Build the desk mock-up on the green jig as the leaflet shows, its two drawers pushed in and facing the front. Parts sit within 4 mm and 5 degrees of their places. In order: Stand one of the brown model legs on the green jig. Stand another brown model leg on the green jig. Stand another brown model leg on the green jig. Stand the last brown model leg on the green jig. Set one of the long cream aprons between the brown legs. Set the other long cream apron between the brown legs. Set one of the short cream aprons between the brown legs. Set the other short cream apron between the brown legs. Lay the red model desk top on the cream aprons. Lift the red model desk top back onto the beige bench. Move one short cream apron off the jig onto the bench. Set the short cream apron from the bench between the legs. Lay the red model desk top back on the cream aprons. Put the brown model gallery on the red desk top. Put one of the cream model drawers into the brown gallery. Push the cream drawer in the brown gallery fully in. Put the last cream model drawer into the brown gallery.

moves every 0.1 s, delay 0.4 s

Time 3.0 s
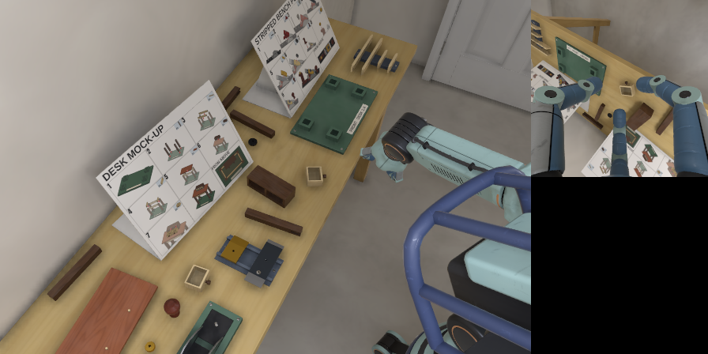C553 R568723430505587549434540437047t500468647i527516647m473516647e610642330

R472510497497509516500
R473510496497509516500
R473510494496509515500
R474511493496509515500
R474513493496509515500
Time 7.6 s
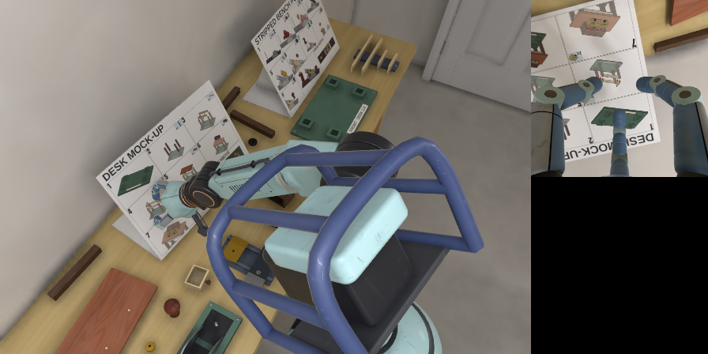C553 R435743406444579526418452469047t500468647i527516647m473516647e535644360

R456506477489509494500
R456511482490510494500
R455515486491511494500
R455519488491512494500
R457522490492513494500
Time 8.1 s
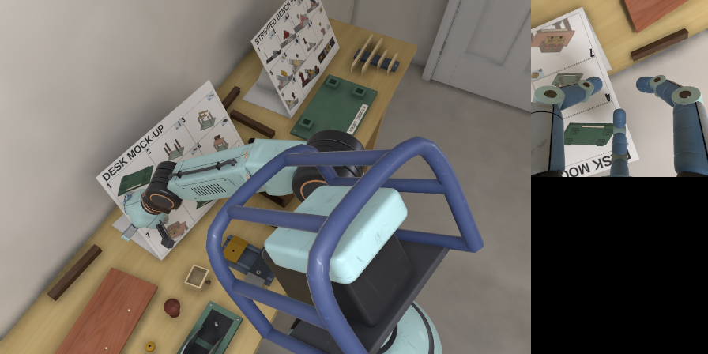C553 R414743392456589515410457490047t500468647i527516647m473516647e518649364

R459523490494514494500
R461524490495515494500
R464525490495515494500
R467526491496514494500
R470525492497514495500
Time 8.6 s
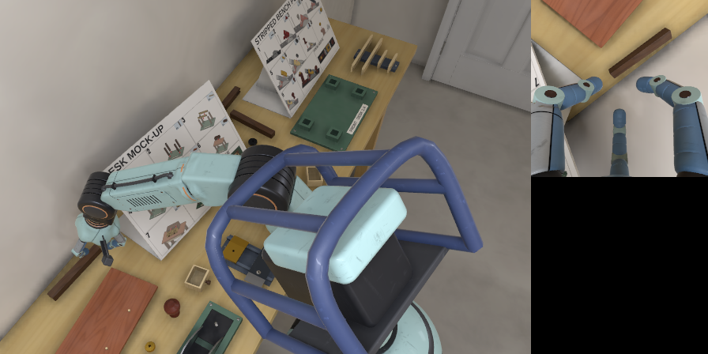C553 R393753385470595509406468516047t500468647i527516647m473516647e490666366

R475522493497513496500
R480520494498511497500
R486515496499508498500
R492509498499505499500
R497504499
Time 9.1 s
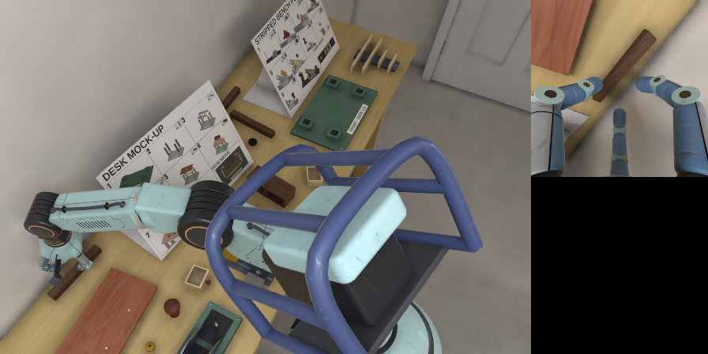C553 R376766380484598508412482543047t500468647i527516647m473516647e469692365

hold
hold
hold
R499503499
R498507499
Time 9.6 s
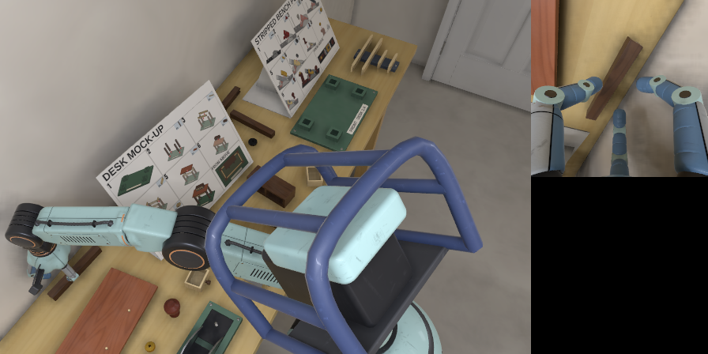C553 R371772378488599507416486553047t500468647i527516647m473516647e464703364

R497514499
R497519499501499500500
R497521499
R497522500
R498516501
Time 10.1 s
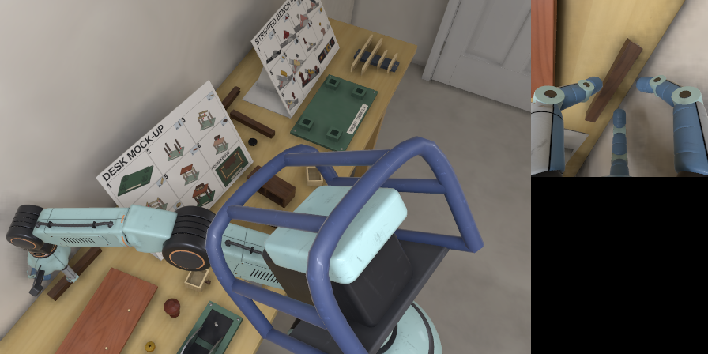C553 R370774378488599507416486553047t500468647i527516647m473516647e463705364

R499510501
R499504501
hold
hold
Rt500505500i496498500m504498500
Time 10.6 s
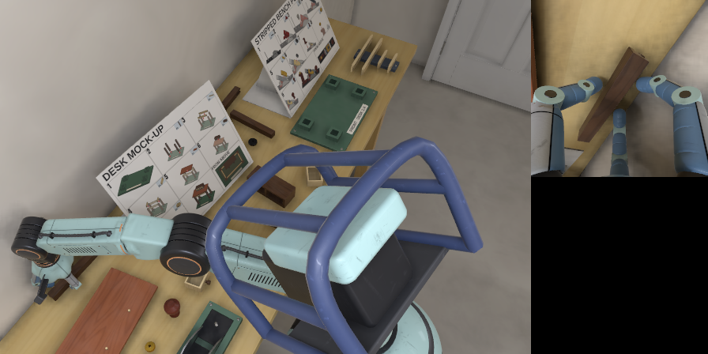C553 R369784378488599508416486552047t500468647i527516647m473516647e462711364

hold
Rt500505500i496498500m504497500
Rt500505500i496497500m504497500
Rt500505500i496497500m504497500
Rt500505500i496497500m504498500
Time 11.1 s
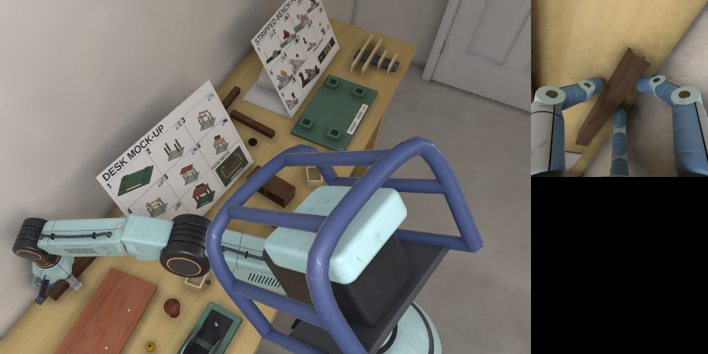C553 R368785378488599508416486552040t500472647i524514647m476514647e462711364

Rt500500499i496497500m505498500
Ri495497500m505497500
Ri495497500m505497500
Ri495497500m505496500
Rt500500501i499499499m505496499
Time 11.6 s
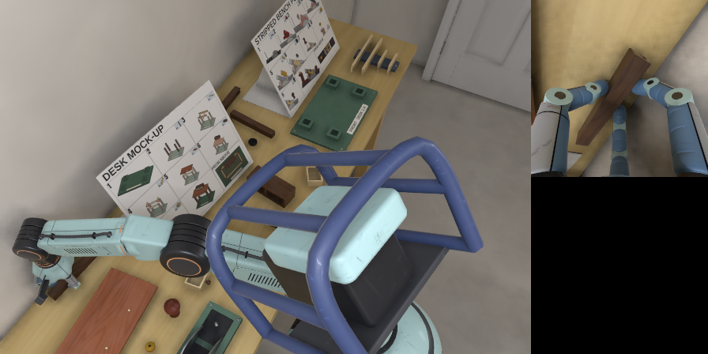C553 R369785378488599508416486552031t500476647i520512647m480512647e462711364

Rm506496499
Rm506496499
Rt500501499i501500500m505496499
Rm505495499
Rm505495499
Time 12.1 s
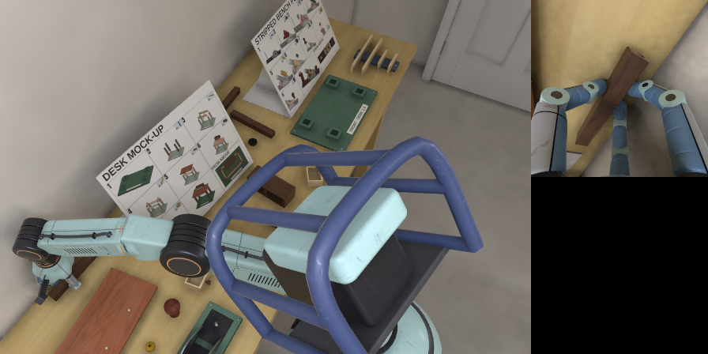C553 R369785378488599508416486552025t500473648i516510646m487509647e462711364

Rm505495499
Rm506495499
Rt500504499i497498499m504496497
Rt500508497i493496497m508494494
Rt500511496i489494495m511491492
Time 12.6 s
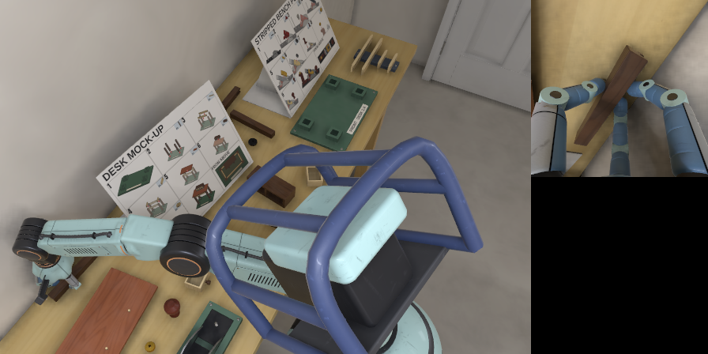C553 R368785378488599508416486552023t500472647i517510646m491507648e462711364

hold
Rt500511496i495496497m507491494
Ri495497497m506491495
Rm505491495
hold
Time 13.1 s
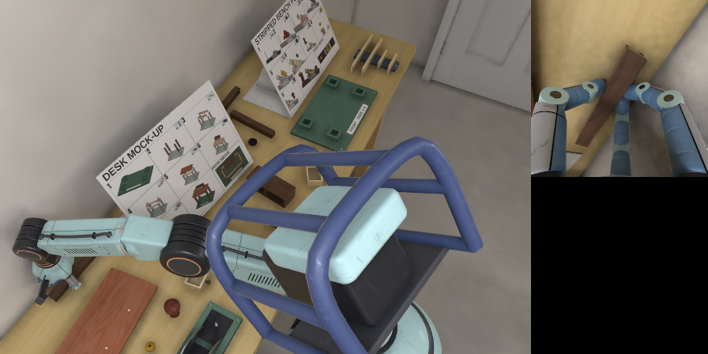C553 R368785378488599508416486552015t500473647i510506644m497506645e462711364

hold
R500495500
R501487500
R502476500501498500500
R505467500503496499500
R511461501506492497500
R516458502509489495500
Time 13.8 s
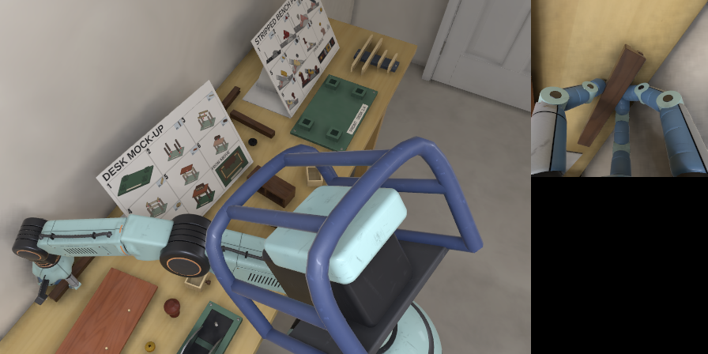C553 R369783378488599508416486552015t500473647i510506644m497506645e462710364

R519455504511487494500
R521454504511486494500
R522453506511486493500m504490496
R523453509511487493500
R523455512510487492500
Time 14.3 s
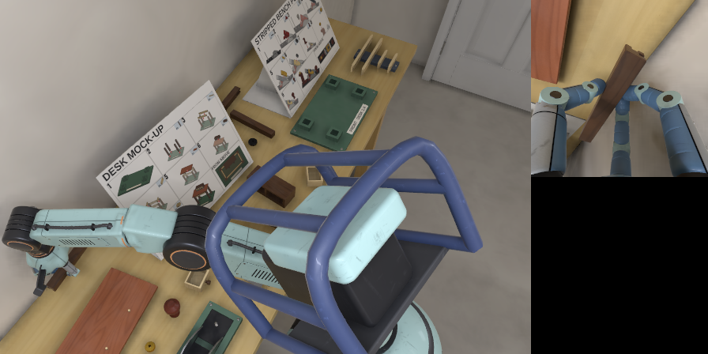C553 R374764379491598517409485538015t500473647i510506644m497506645e467695362

R525456515510488491500
R527460520509489491500
R529465524508490490500
R531472528508491489500
R533478532508491488500
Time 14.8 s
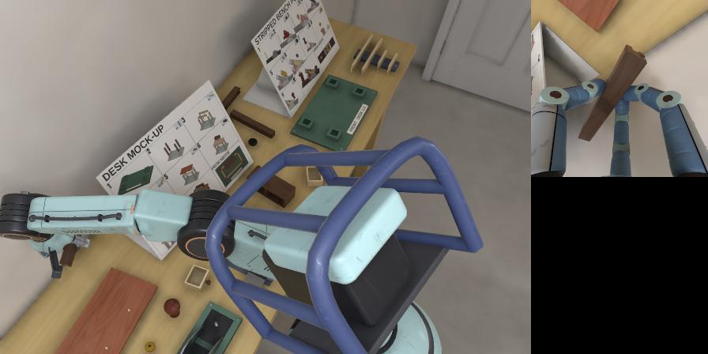C553 R386739384495594534401491511015t500473647i509506643m496506646e477679359

R534484536507491487500
R534489539506492486500m502488496
R532494540505492486500
R530496540505492486500
R531497542505492486500
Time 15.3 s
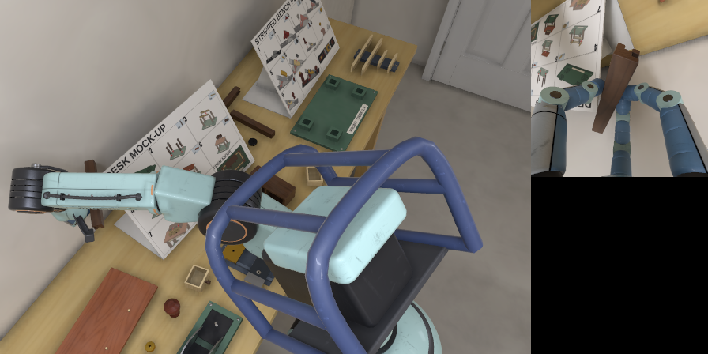C553 R403722400505587548401510491015t500473647i510506643m497506645e488668363

R531497542505491486500
R532498542504491485500
R532497542504491485500
R531497542504491485500
R532496540503492485500
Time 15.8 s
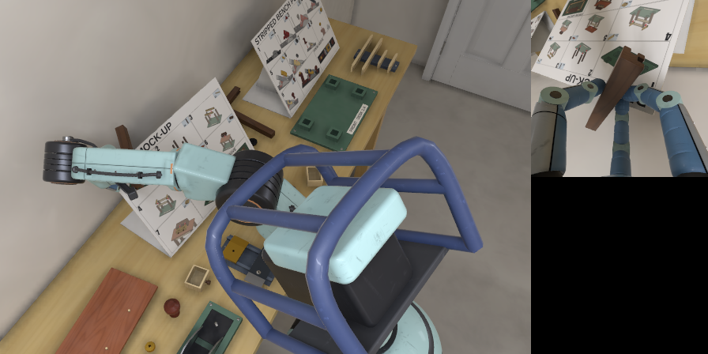C553 R421719423517579558409536478014t500473647i509506643m496506646e495662369

R533496540503492484500
R533496541503491484500
R532497541503491484500
R532497540503492484500
R532497540503492484500
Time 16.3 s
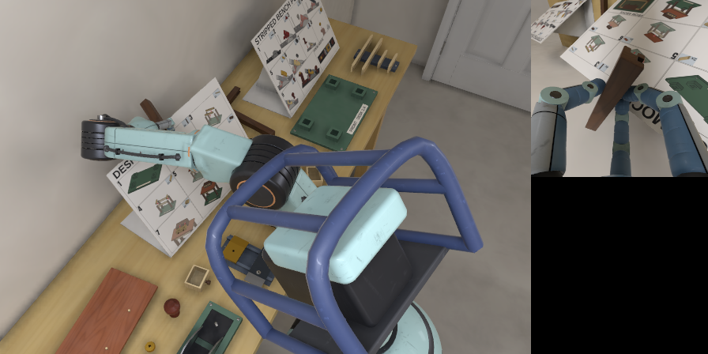C553 R439717447528569567428561467014t500473647i509506643m496506646e502659374

R531497539502492484500
R531498538502492483500
R532498538502492483500
R532499537501493483500
R530500534500493483500
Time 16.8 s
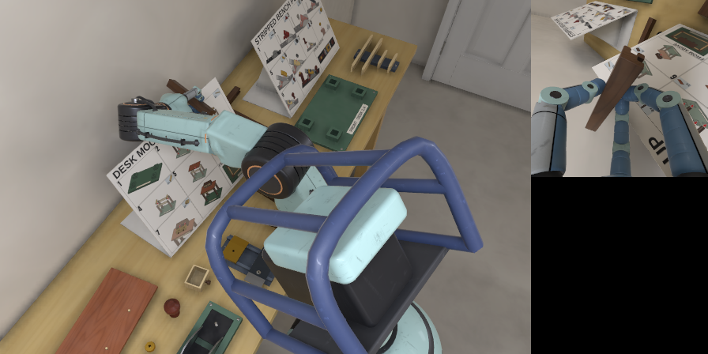C553 R458715472536554576459582460014t500473647i509506643m496506646e507658379

R530503532500493482500
R529506528499493482500m502488496
R527509523498494483500
R526512519498495483500
R524514516497495483500
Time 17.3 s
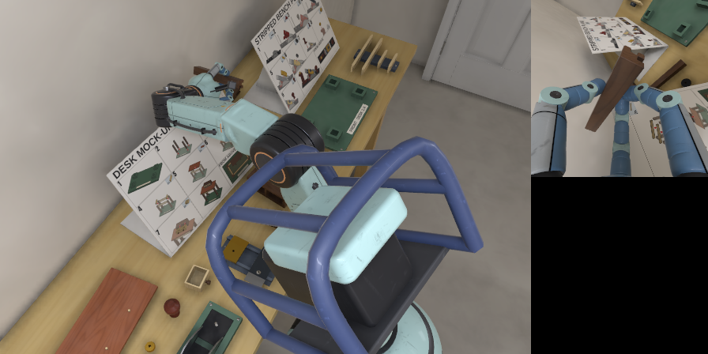C553 R474714490540542581491590458014t500473647i509506643m496506646e510659385

R522516514496495483500
R521517512495495483500
R520516510495495483500
R520516509494495483500
R520515508494496483500
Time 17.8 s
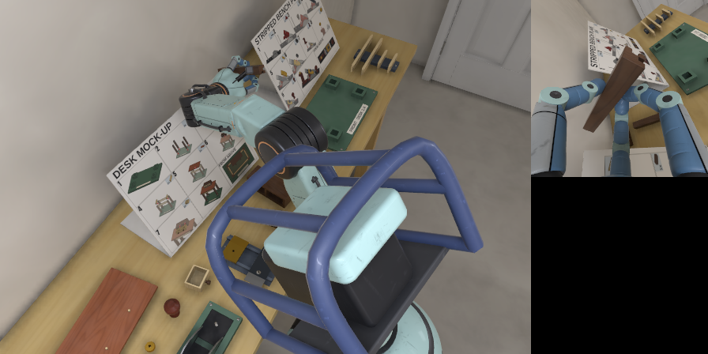C553 R488720502544532584525585455014t500473647i509506643m496506646e511661391

R520514506494496483500
R520514505493495483500
R520513504493495484500
R521511503493496484500
R521510501493496484500
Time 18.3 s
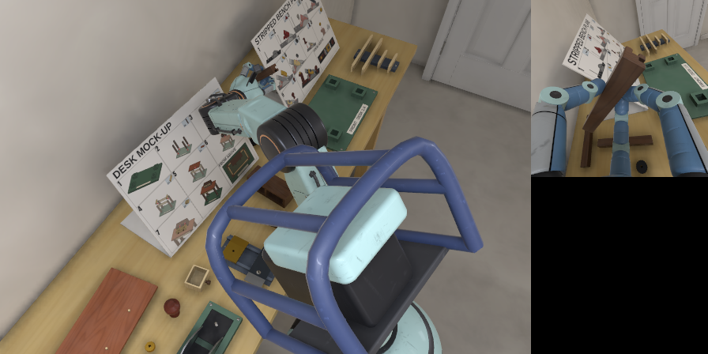C553 R499729507546526585555567450014t500473647i509506643m496506646e512663396

R521508500493496484500
R522507499492496484500
R522506499492496484500
R522506498492496483500
R522506498492496483500
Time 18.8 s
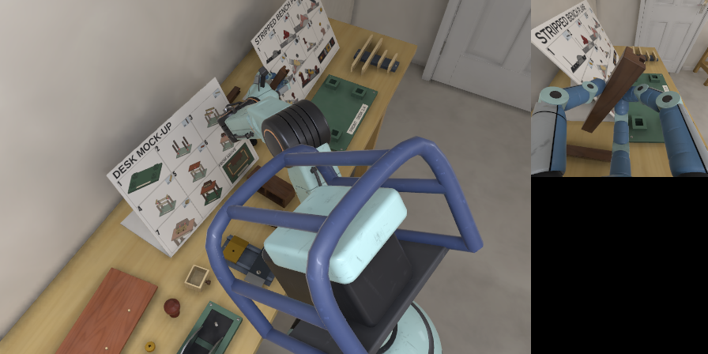C553 R512735509546522586578536449014t500473647i508506643m495506646e515663398

R521505497493496485500
R520504497493497486500
R515503498495498489500i498496498m504489495
R510502499497498493500
hold
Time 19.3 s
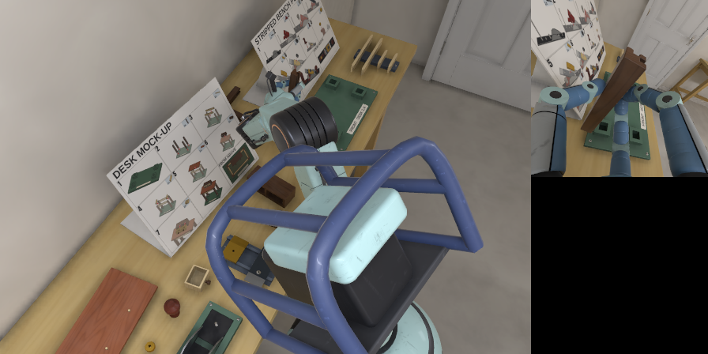C553 R523738508546521586588506452014t500473647i508506643m495506646e518662399

R501500499500500499500
hold
hold
hold
B500498500
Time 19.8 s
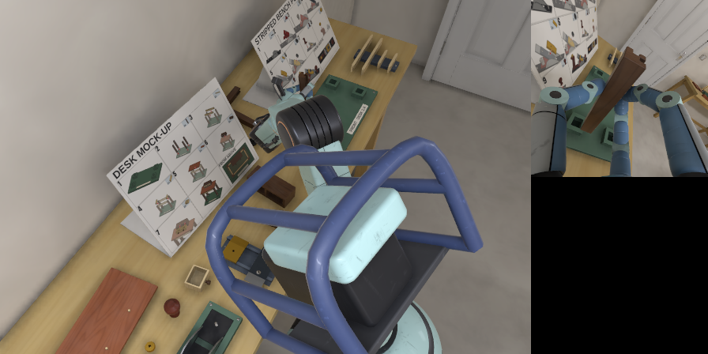C553 R529739508546520587589490456014t500473647i508506643m495506646e520662399

B500494500
B500489500
B500484500
B500480500
B500476500
B500473500
